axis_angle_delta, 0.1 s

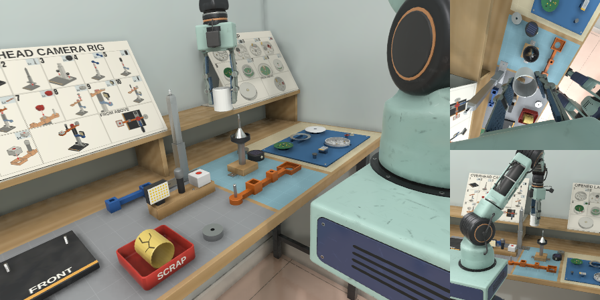R 563 -98 1094, -1 1 -100, -77 -64 0, 51. Base. Camera -57 391 1227, 74 -57 -35, -64 -77 -9

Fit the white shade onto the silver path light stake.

position: 0.0 -4.1 -1.4; rotation: -0.74 -0.67 -0.01 1.4; gripper: 4.8
base: 0.0 0.0 0.0
